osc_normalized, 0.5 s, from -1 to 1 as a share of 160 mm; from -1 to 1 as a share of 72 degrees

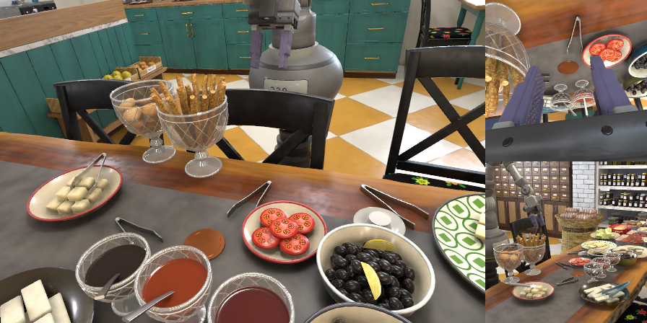R 466 38 249, 41 -3 -91, 7 100 -1, 51. Camera 1101 221 427, -78 -33 -54, -34 94 -8

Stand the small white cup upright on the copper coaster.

[0.300, 0.545, -0.247, -0.014, -0.137, -0.023, -0.10]
